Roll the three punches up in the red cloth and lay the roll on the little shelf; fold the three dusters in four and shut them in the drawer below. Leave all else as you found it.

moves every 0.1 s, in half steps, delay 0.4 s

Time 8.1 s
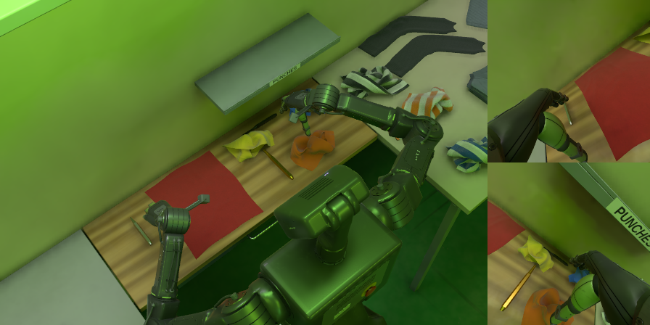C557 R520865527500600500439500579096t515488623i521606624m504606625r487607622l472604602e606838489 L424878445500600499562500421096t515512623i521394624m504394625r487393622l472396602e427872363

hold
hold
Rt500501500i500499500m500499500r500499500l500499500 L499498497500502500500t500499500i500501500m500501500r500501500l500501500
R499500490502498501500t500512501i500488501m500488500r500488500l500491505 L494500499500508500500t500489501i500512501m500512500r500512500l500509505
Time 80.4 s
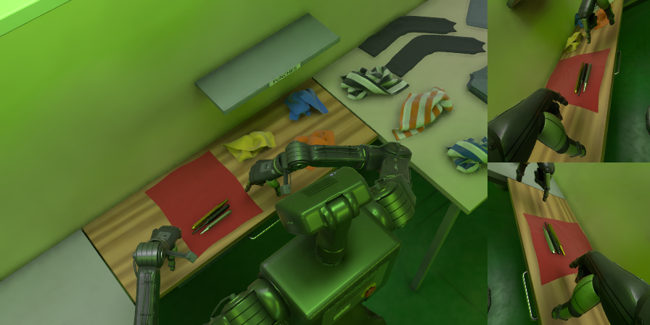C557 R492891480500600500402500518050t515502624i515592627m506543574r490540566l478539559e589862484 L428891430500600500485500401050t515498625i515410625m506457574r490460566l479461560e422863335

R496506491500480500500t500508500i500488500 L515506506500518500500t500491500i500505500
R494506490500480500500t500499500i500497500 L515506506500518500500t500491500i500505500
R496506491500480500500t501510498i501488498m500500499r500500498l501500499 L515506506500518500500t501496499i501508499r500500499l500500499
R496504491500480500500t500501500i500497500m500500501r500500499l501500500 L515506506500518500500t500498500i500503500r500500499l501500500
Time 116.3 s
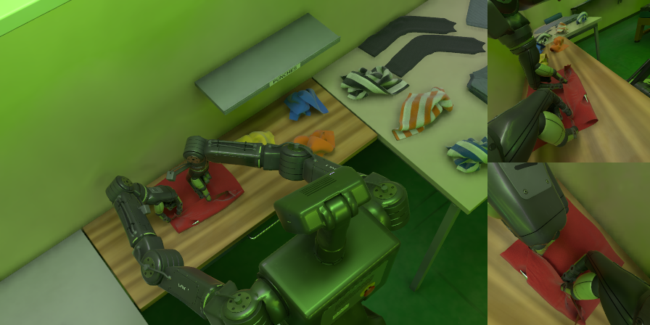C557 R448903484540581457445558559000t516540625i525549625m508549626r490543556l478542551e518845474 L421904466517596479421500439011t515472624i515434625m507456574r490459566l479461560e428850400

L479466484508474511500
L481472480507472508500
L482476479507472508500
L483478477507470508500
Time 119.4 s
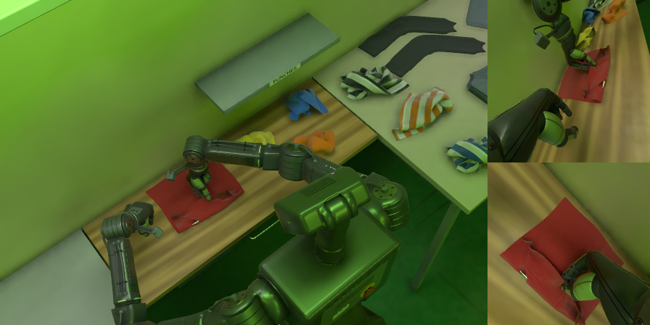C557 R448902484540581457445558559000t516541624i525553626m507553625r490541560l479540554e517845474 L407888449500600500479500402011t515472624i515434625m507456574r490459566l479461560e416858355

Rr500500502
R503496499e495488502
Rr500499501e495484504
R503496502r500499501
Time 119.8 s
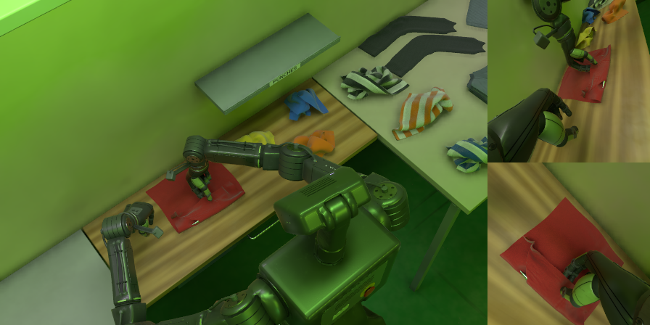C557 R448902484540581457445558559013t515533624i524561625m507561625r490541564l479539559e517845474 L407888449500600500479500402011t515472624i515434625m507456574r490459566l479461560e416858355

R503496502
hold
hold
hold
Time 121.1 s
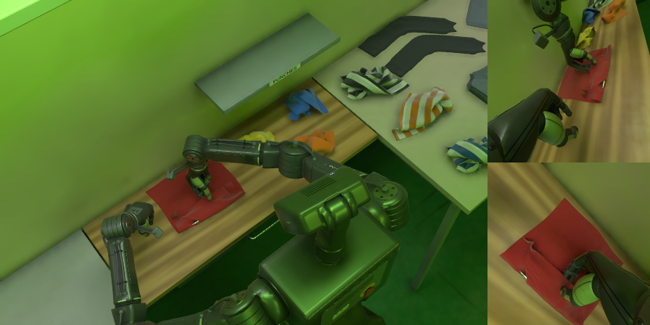C557 R447902484540581457445558559012t515533624i523560625m507561625r490540566l479539560e517842475 L407888449500600500479500402011t515472624i515434625m507456574r490459566l479461560e416858355

R506464494524504523500
R506464490524504523500
R504468489524504523500
R507478483525504521500
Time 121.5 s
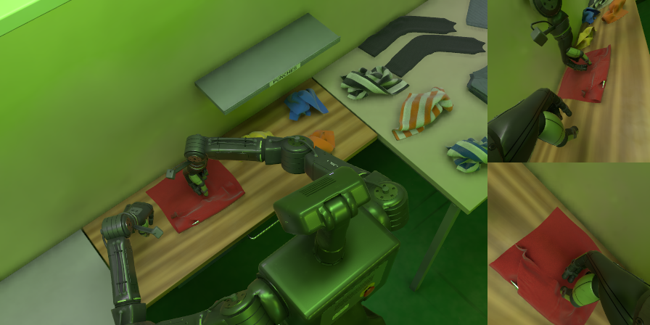C557 R444900489530590468440544566012t515533624i523560625m507561625r490540566l479539560e523841481 L406888449500600500479500402011t515472624i515434625m507456574r490459566l479461560e416858355

R510484478525504521500
R513486473525504521500
R515488469525504521500
R516492468521504519500
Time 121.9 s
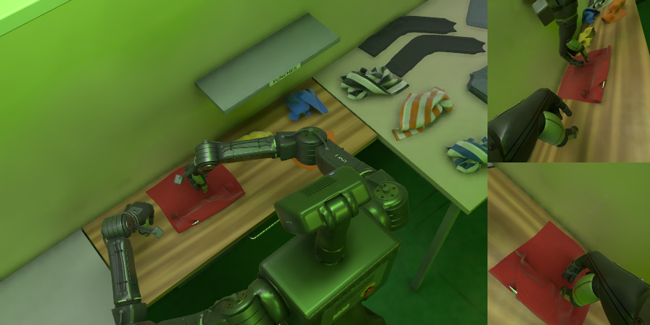C557 R444893487514598485436520574012t515533624i523560625m507561625r490540566l479539560e531841486 L407888448500600500479500402011t515472624i515434625m507456574r490459566l479461560e416858355

R513494468519502515500
R512496475515502513500
R509498480511502509500
R507500488
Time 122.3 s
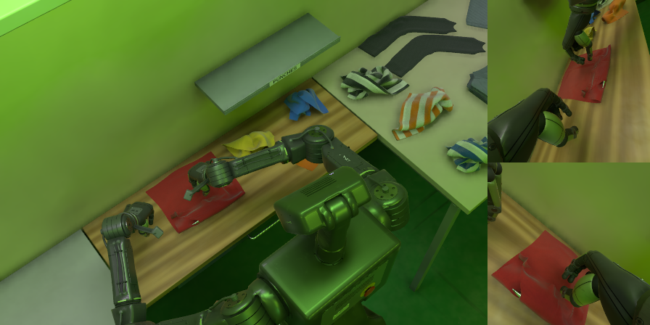C557 R446891482498600503437496578012t515533624i523560625m507561625r490540566l479539560e536844488 L407888448500600500479500402011t515472624i515434625m507456574r490459566l479461560e416858355

R505498496502500501500
hold
hold
hold
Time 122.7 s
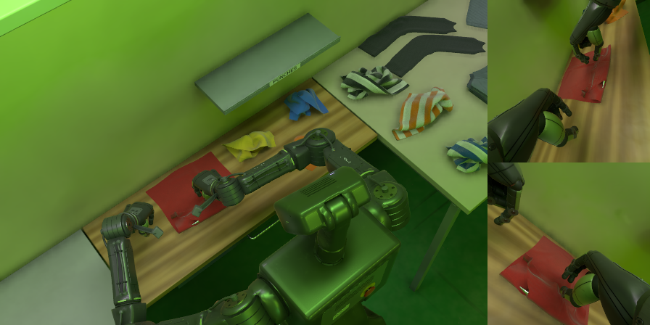C557 R448891477490599514439483578012t515533624i523560625m507561625r490540566l479539560e536846487 L407888448500600500479500402011t515472624i515434625m507456574r490459566l479461560e416858355

Rt500495501i501507502m500502501r500500501
Rt499482503i500521503m500514503r500499514l501498505
Rt500466501i499532501m499525503r498511539l501500525
Rt500462498i498532498m498537500r497544553l497524545
Rt501472496i497525496m498527499r496560539l491558538
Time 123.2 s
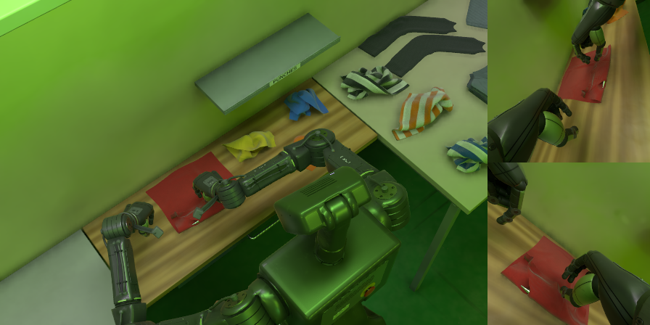C557 R448891477490599514439483578014t515532624i524562626m507561625r490540566l479539560e536846487 L407888449500600500479500402011t515472624i515434625m507456574r490459566l479461560e416858355

Ri498513497m498518498r500549515l492559516
Rm499509498r501524501l497535499
Ri500502499r501512498l501514495
Ri500501500
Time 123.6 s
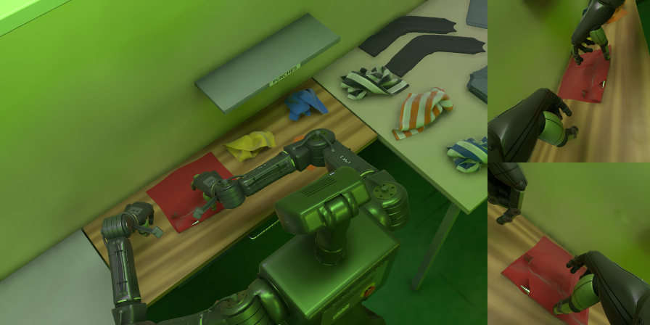C557 R448891477490599514439483578091t515492624i522600626m505597627r487578622l475563607e536846487 L407888449500600500479500402011t515472624i515434625m507456574r490459566l479461560e416858355

Rl500505497
hold
hold
hold
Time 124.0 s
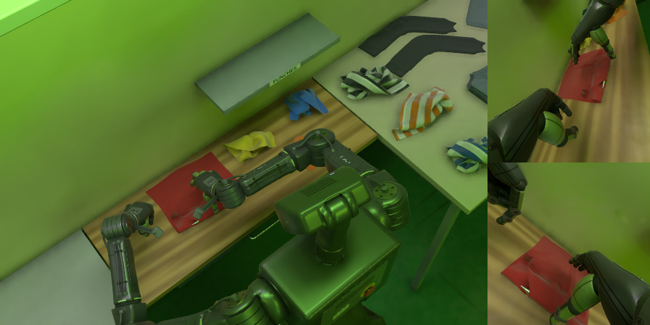C557 R448891477490599514439483578096t515488623i521606624m504606625r488605622l473601604e536846487 L407888449500600500479500402011t515472624i515434625m507456574r490459566l479461560e416858355

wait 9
R501500498t500512501i500490501m500493500r500493500l500495503
R502502497498500499500t500517501i500485501m500488500r500489500l500492505
R502506497497500498500t500515501i500487501m500488500r500489500
R502508497497500498500t499511500i500489500m500488500r500489500l501492503
R503508495497500498500i500495500m500489500r500489500l500490503
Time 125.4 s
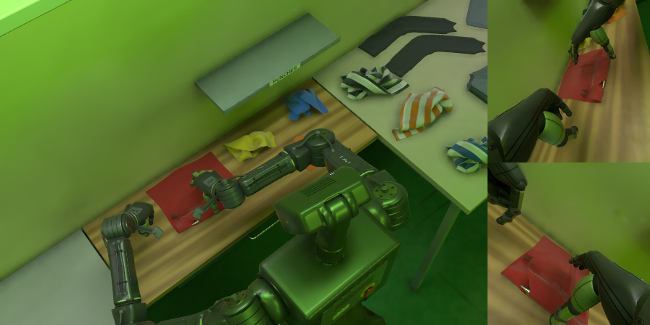C557 R448891477490599514439483578096t515488623i521605624m504606625r488606622l472604602e536846487 L407888449500600500479500402011t515472624i515434625m507456574r490459566l479461560e416858355

R503508495497498498500i500497500m500495500r500496500l500494502
R503508495497498498500t500501500m500501500r500496500l499498500
R504508497495500497500t501505500i500497500m500500499
R502508497496500495500t500501500i500498500m500497500
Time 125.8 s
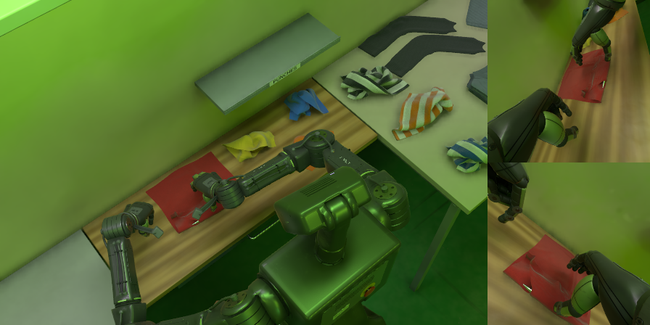C557 R448893476491599512439486578067t515507624i521587626m504590625r488591622l473591608e536847486 L407888449500600500479500402011t515472624i515434625m507456574r490459566l479461560e416858355

R502508497497498496500t500505500m500497500
R503508495497498498500t500498500
R503508495497500498500
R503506495497500498500
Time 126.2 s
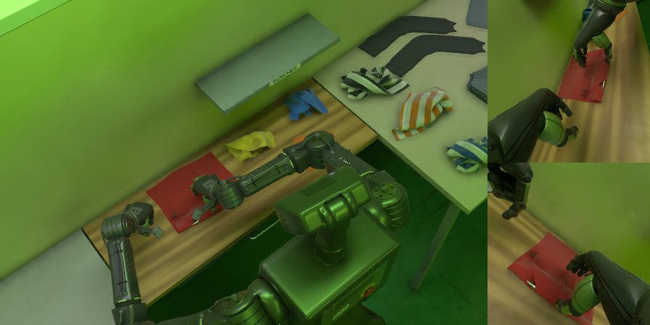C557 R448895476493599508438489578060t515511624i521585626m504587625r488585622l473584611e536848486 L407888449500600500479500402011t515472624i515434625m507456574r490459566l479461560e416858355

R502506497497500498500
R503504499
R503502499498500499500
hold
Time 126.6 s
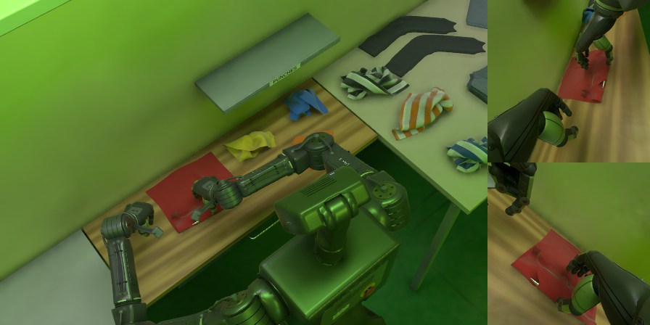C557 R448897475496600506438493578059t515510624i521584626m504585625r488585622l473583611e535849485 L407888449500600500479500402011t515472624i515434625m507456574r490459566l479461560e416858355

hold
hold
R504506497500502500500
R504516497500504500500
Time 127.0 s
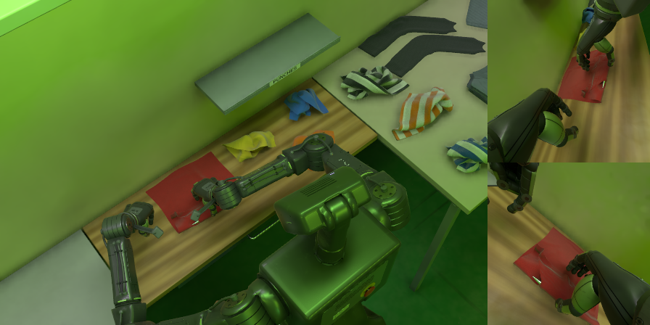C557 R448898474497600504438495578060t515510624i521584626m504585625r488585622l473583611e535849485 L407888449500600500479500402011t515472624i515434625m507456574r490459566l479461560e416858355

R504522497498506499500
R504520497498506499500
R504518497498506499500
R504518497500506500500
R504512497500504500500
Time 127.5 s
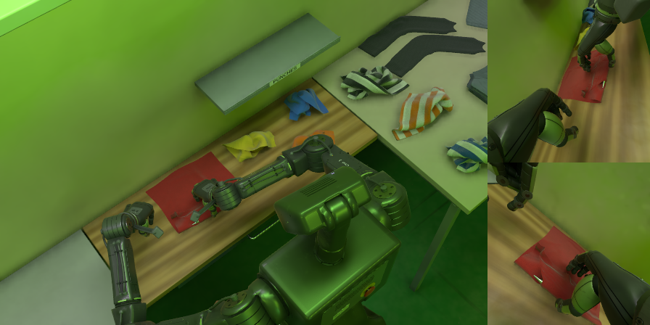C557 R448901474497600504439495579060t515510624i521584626m504585625r488585622l473583611e535851484 L407888448500600500479500402011t515472624i515434625m507456574r490459566l479461560e416858355

hold
hold
hold
hold
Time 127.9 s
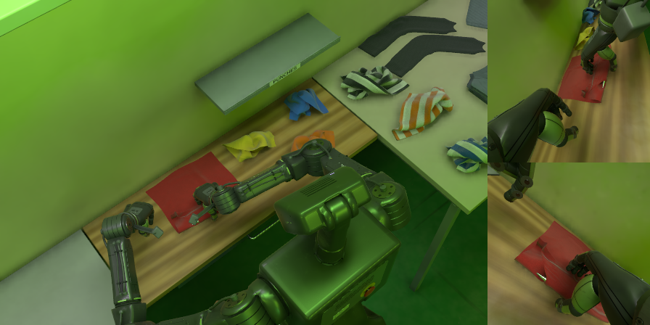C557 R448905473498600503443496582060t515510624i521584626m504585625r488585622l473583611e534853482 L407888449500600500479500402011t515472624i515434625m507456574r490459566l479461560e416858355

R502496501
R501496503
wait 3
Rt500512500i500489500m500488500r500488500l499496498
hold
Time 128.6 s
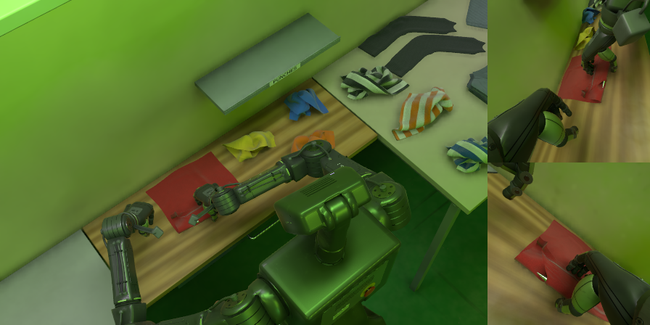C557 R448905474498600503443497582060t515510624i521584626m504585625r488585622l473583611e534853482 L407888449500600500479500402011t515472624i515434625m507456574r490459566l479461560e416858355

Rt500511500i500488500m500488500r500488500l500495498
Rt500510500i500488500m500489500r500489500l500491499
Rt500499500i500493500m500494500r500494500l500488500
Rt500503499i500495499m500497499r500495499
Rt500511498i500492498m500496498r500495499l500494500
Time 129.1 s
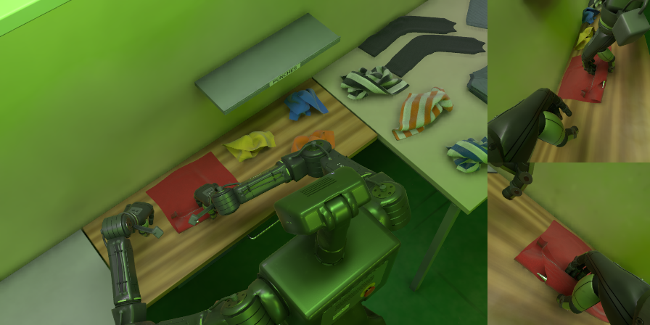C557 R448905474498600503443496582043t515517625i521575626m504575626r488573622l472579609e534853482 L407888449500600500479500402011t515472624i515434625m507456574r490459566l479461560e416858355

Rt501518497i500490497m500495498
Rt501521496i500488497m500494498
Rt501514498i500492498m500496499
Rt500512499i500493499
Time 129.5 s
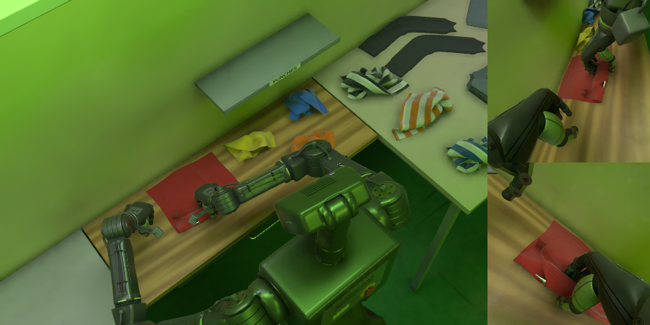C557 R448905474498600503443496582042t515515625i521572626m504571626r488567622l472567609e534853483 L407888449500600500479500402011t515472624i515434625m507456574r490459566l479461560e416858355

Rr500498499
hold
hold
hold
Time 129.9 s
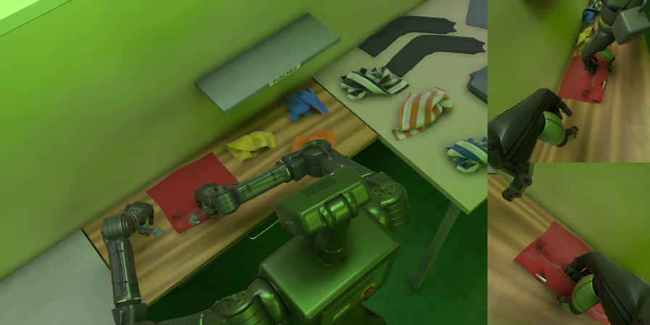C557 R448905474498600503443496582040t515515625i521571626m504570625r487567622l472565609e534853483 L407888448500600500479500402011t515472624i515434625m507456574r490459566l479461560e416858355

Rr500499500
hold
hold
hold
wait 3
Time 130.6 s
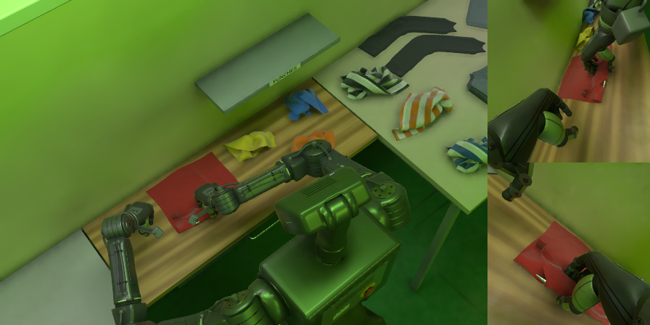C557 R448905474498600503443496582040t515515625i521571626m504570625r487567622l472565609e534853483 L407888448500600500479500402011t515472624i515434625m507456574r490459566l479461560e416858355

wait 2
R505500498495500497500e496492503
R506498497491500492500
R507498495487500490500m500497499
R506496494485498489500
R507494495484498488500
R508494493484498488500
R508494493484498488500i499493499r500498500l500499500
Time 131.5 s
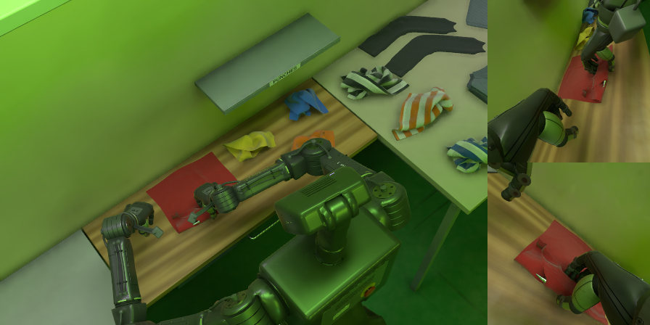C557 R448904473501600499443502582039t515516625i521571626m504570625r487567622l472565609e534851483 L407888449500600500479500402011t515472624i515434625m507456574r490459566l479461560e416858355

R507494492484498488500t501509499m500497500
R507494492484500488500i500493499m500497500
R508494493484500488500t501508499m500497500r500498500l500499500
R509496492484498488500t501507499i500493499m500496500l500498500
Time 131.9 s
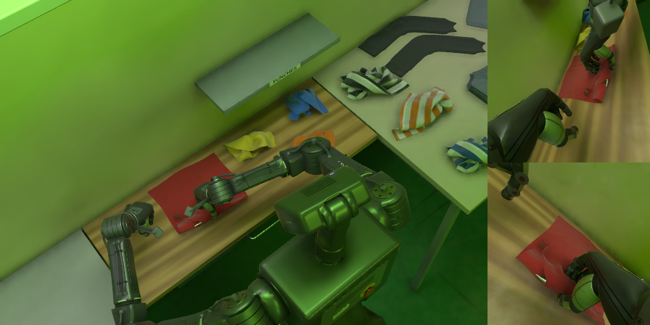C557 R450903472509599488442516580035t515520625i521570626m504569625r487566622l472565609e533850483 L407888449500600500479500402011t515472624i515434625m507456574r490459566l479461560e416858355

R509494492484498488500t500506499i500495499m500496500l500497500
R509496492484498488500t499501500i500501500m500499500r500501500l500503500
R508496493485500489500t499502500i500499500m500499500r500496500l500499500
Rt499498501i500503501m500501500r500501500l501504500
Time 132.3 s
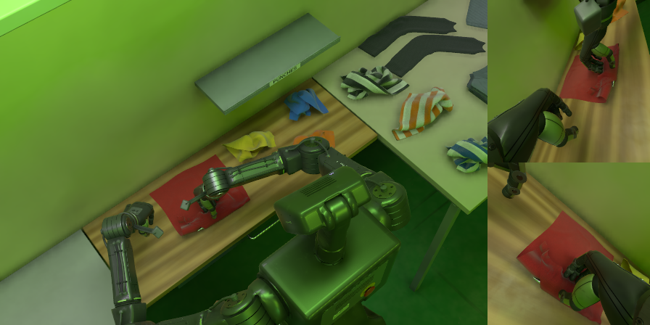C557 R451902470518595476444530577022t516528624i521564625m504566625r487564622l472564609e531849483 L407888449500600500479500402011t515472624i515434625m507456574r490459566l479461560e416858355

hold
hold
Ri500502500m500499500l500501500
R504488497503500502500t500488500i500515500m500512500r500513500l500512500
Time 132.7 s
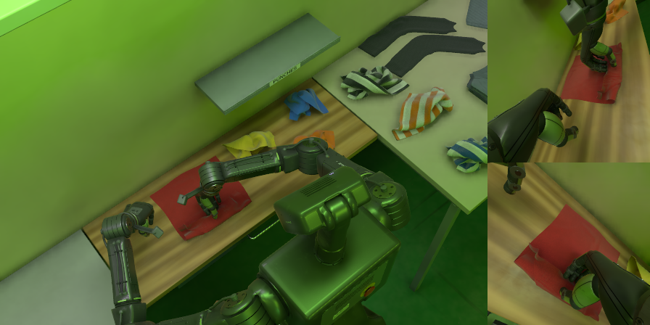C557 R453902468525590465446543573017t515531624i521563625m504565625r487562622l472563609e530849482 L407888449500600500479500402011t515472624i515434625m507456574r490459566l479461560e416858355

R505472496509498508500t500476500i499529499m500525500r500520500l498523500
R509460492515496513500t500467500i500535499m500531500r500528500l499526497
R516460484519498515500t501471498i500527498m500529499r501525500l500521495
R521468475519498515500t501481498r500519499l501513495
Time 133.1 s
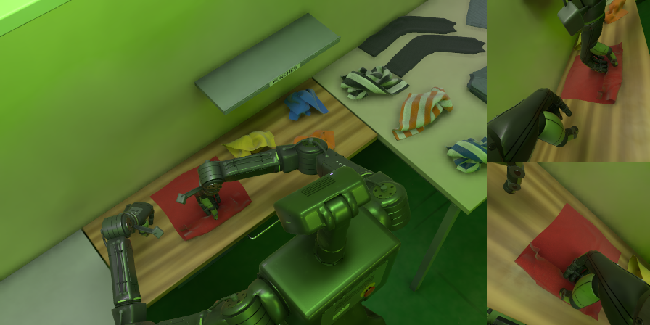C557 R453902468525590466446543573021t515529624i521565625m504565625r487565622l473567609e530849482 L407888448500600500479500402011t515472624i515434625m507456574r490459566l479461560e416858355

R526476466519498515500r500510499l501508496
R530482455519500515500m500503500r500507499l500505497
R538488445518500513500r500504500
R541490443516500512500e500508496
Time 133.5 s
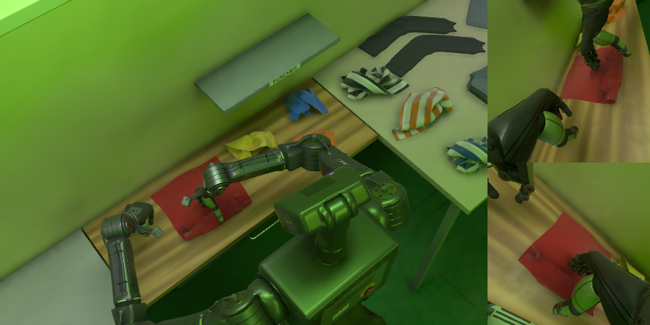C557 R454894466517596477442529576094t515494624i521604624m504602625r488597622l472598606e533847485 L407888448500600500479500402011t515472624i515434625m507456574r490459566l479461560e416858355

R541492443514500512500e495508493
R537494447511500509500e492510491
R530498455508500507500
R519498470506500506500
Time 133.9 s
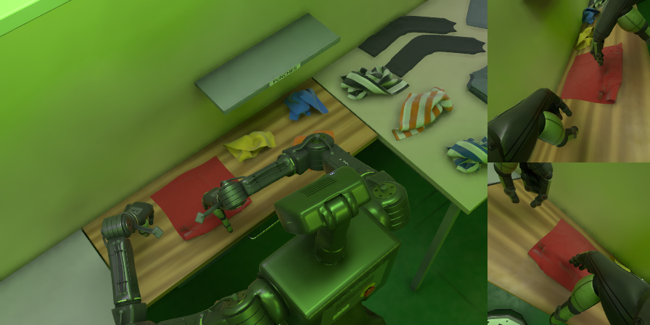C557 R461891456507599491439511578096t516488623i521606624m504607625r487607621l472601604e535849485 L407888448500600500479500402011t515472624i515434625m507456574r490459566l479461560e416858355

hold
hold
hold
hold
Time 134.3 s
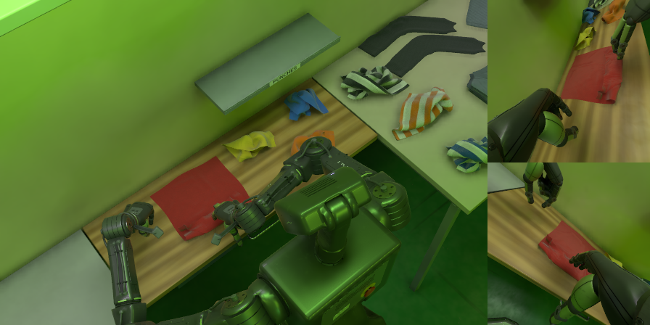C557 R467891446500600499439500579096t516488623i521606624m504607625r487607622l472602604e534852483 L407888448500600500479500402011t515472624i515434625m507456574r490459566l479461560e416858355

Ri500498501
Rt517508502i501506498m500503500r500501500
Rt547538497i502519490m500516497r499508497l498504497
Rt558569479i504528483m500526493r498521491l496508495
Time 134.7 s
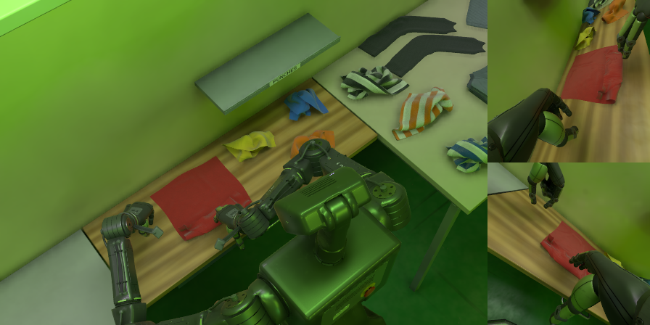C557 R467891446499600500439500579096t516488623i521606624m504607625r487607622l472602604e533852483 L407888449500600500479500402011t515472624i515434625m507456574r490459566l479461560e416858355

Rt536587460i505531475m501534485r497525486l492514490
Rt495580455i504520482m501525485r496526482l490518484
Rt478550470l492515485
Rt482520489i501505494m500508492r498509491
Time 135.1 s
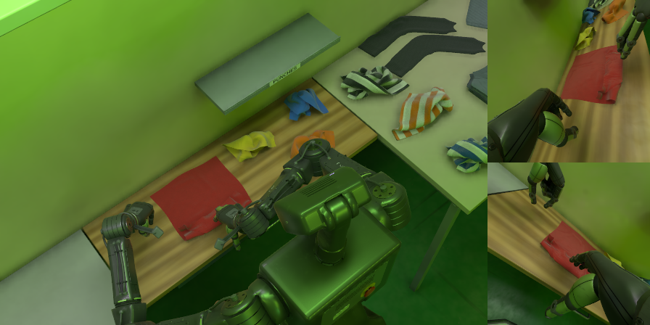C557 R467891446499600500439500579093t551510624i522617619m504618624r487612620l472602603e533852483 L407888449500600500479500402011t515472624i515434625m507456574r490459566l479461560e416858355

Rt490506498i500504496m500506493r499504495
Rm500504495
Ri500503496m500502498l499502497 Lt500504501i500494502m499500505
Lt500516502i501484502m499496521
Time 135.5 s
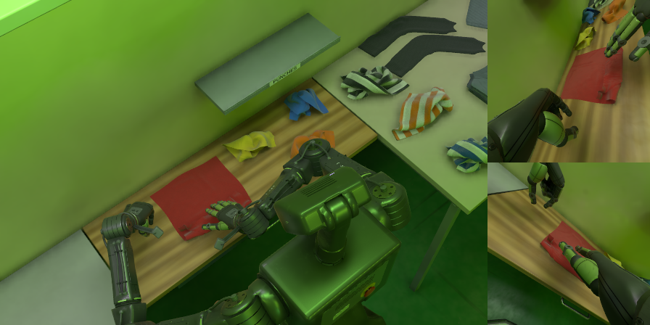C557 R467891446499600500439500579028t562600576i527640602m505648608r483642601l462619590e533852483 L407888449500600500479500402011t515472624i515434625m507456574r490459566l479461560e416858355

Rt499501499i500500499 Lt500529501i503473501m497475542
Lt501531499i505469498m498452544
Lt500525497i506479498m500444527
Li506488498m503465508
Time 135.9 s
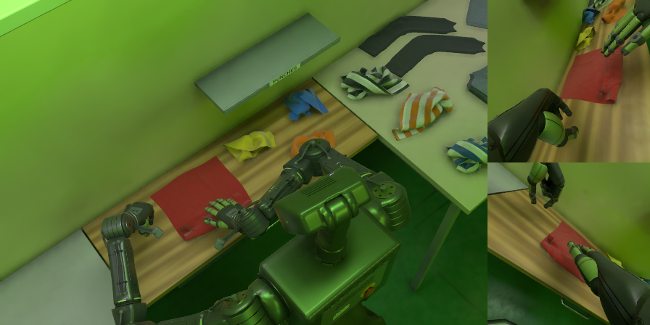C557 R467891446499600500439500579030t556603575i527644597m505654602r482645597l461621588e533852483 L407888448500600500479500402015t515474625i515430626m506457577r490459566l479461560e416858355

Lt500506498m502482500
Lm501493499
hold
Rt507495502i500497504m500499501r500499501
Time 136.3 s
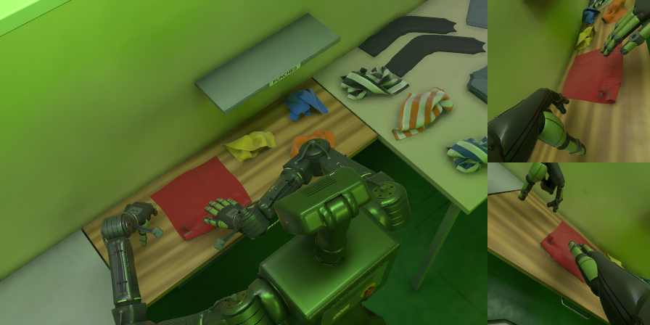C557 R467891446499600500439500579029t555604574i527643597m505654602r482645597l461620589e533852483 L407888448500600500479500402092t515508624i521398625m504404626r490459566l479461560e416858355

Rt522473517i499489512m500490510r501483514l499499500
Rt518443535i498474522m501476517r503437522l504469516
Rt488418546i498473520m502463520r506405492l513431505
Rt443411533i498475515m502465513r507420458l517425473
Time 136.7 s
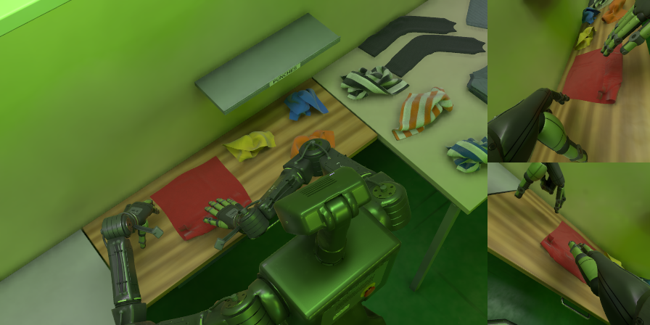C557 R467891446499600500439500579029t555604574i527643597m505654602r482645597l461620589e533852483 L407888448500600500479500402096t515512623i524396625m506394625r490459566l479461560e416858355

Rt444438514m501478505r501462449l510455456
Rt467468500r500492472
Rt489488497r501499491l503500490
Rt494496498r501500498l501500497
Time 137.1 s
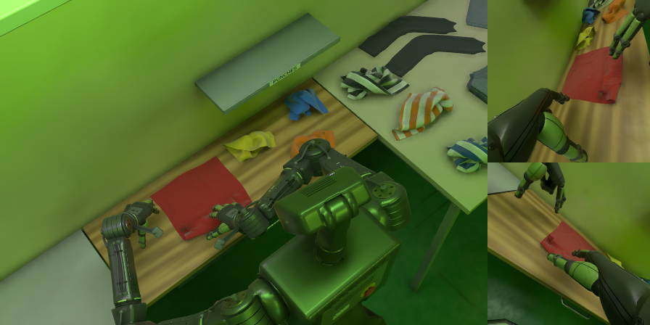C557 R467891446500600500439500579069t566536617i525616619m506622622r490559608l472566602e533852483 L407888449500600500479500402096t515512623i524396625m506393625r490459566l479461560e416858355

Rt495499499r501500499l501500498
hold
hold
hold
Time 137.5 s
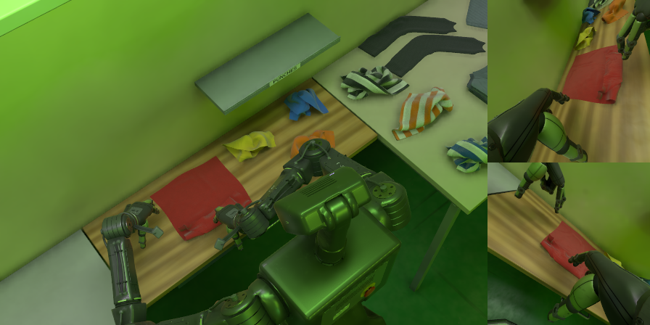C557 R467891446500600500439500579096t519488623i524606624m507607625r490540567l478539562e533852483 L407888448500600500479500402096t515512623i524396625m506393625r490459566l479461560e416858355

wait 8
Rt499500500
Rt500499500
hold
hold
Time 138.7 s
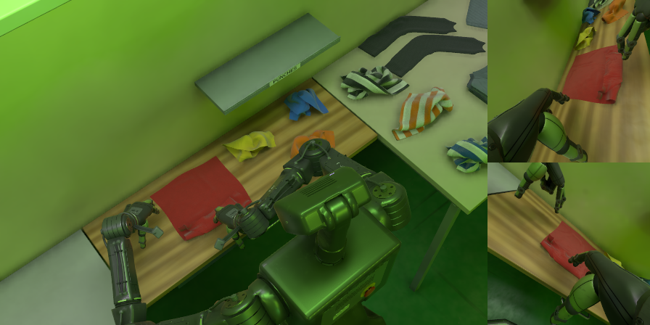C557 R467891446499600500439500579096t515488623i524606624m507607625r490540566l479539560e533852483 L407888448500600500479500402096t515512623i524396625m506393625r490459566l479461560e416858355

hold
hold
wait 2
R507498513500498500500t500515501i500487501m500489500 L503500506500496500500t500485501i500510500m500510500
R508500530t500517501i500485501m500487500 L504502514500492500500t500483501i500512500m500513500
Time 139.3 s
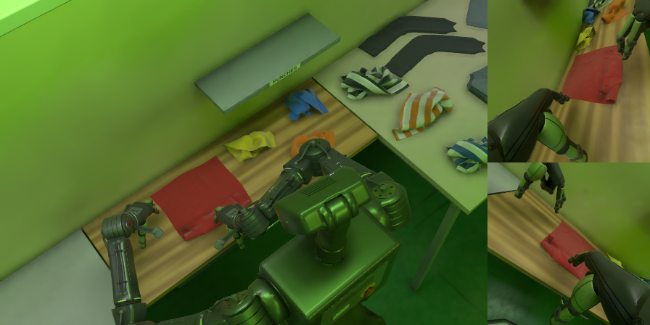C557 R467891446499600500439500579096t515487623i524606624m507607625r490540566l479539560e533852483 L407888448500600500479500402096t515512623i524396625m506393625r490459566l479461560e416858355

R509500544500498500500t500515501i500487500m500487500 L506504522500490500500t500485501i500511500m500512500
R512500553500496500500t500513500i500488500m500487500 L507504525500488500500t500486500i500512500m500512500
R510500556500496500500t500514500i500487500m500487500 L506506526500486500500t500486500i500513500m500512500
R508500555500496500500t500512500i500488500m500488500 L504506525502484501500t500487500i500512500m500512500
R505500556500496500500t500510500i500488500m500488500e537480523 L504506525501484503500t500489500i500512500m500512500
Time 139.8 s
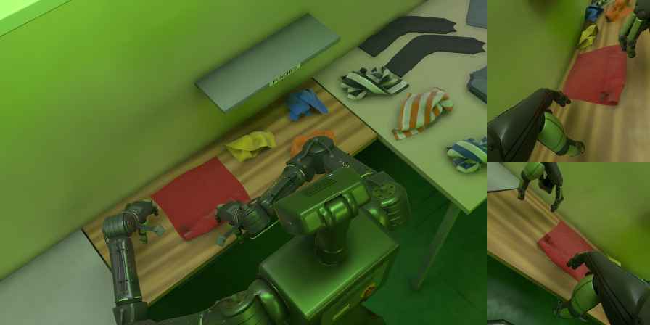C557 R468891451500600500438500578074t515503624i524591625m506594625r490540566l479539560e538851486 L407889451500600500483500401074t515496624i524408625m506406625r490459566l479461560e416859357

R504502555500496500500t500509500i500493500m500488500 L507506525499486502500t500492500i500511500m500512500
R504504555500496500500t500502500i500495500m500495500 L506506526500486500500t500499500i500505500m500510500
R502502554502496501500t500502500i500497500m500496500 L504506525500484500500t500498500i500503500m500505500
R500502553502496501500t500499500i500499500m500499500 L506506526500486500500t500499500i500502500m501500500
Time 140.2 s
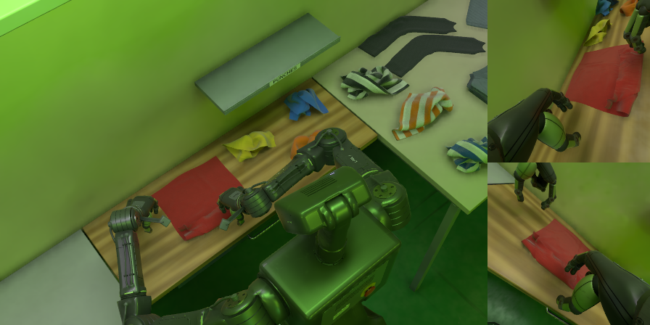C557 R470892463500600500435500576044t515518624i524576625m506578625r490540566l479539560e547848491 L407891457500600500495500400043t515480624i524423625m506421625r490459566l479461560e417860361

R497502551499496502500t501508498i500497499m500496499r500501498l500501498 L507506525500486500500t500491498i499506499m500502499r500500499l500500499
R494504552499496502500t500502500i500498500m500499500r500500499l500500499 L507506525502486501500t500498500i500502500m500502500r500501500l500500499
R492504551500496500500t500509498i500495499m500496499r500500498l500500498 L504506525501486503500t500493499i500503499m500505499r500500499l500500498
R491504548500496500500t500500501i500500501m500500501r500500501l500500501e508484507 L504506525499484502500t500503501i501497501m500500501r500500501l500500501
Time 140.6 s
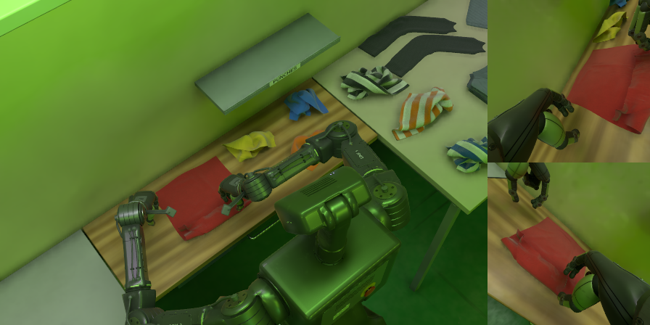C557 R469892475500600500433500574034t515522624i524570625m506571625r490540566l479539560e553845494 L408893462500600500505500400032t515477624i524430625m506430625r490459566l479461560e419862366

R489504549502496501500t500498501e506488506 L504506525500484500500
R488504550502496501500e503494502 L504508525500486500500
R487506548i500501500m500501500e502496501 L505508524500486500500t500502500m500499500
R487506548500498500500 L505504524502486501500
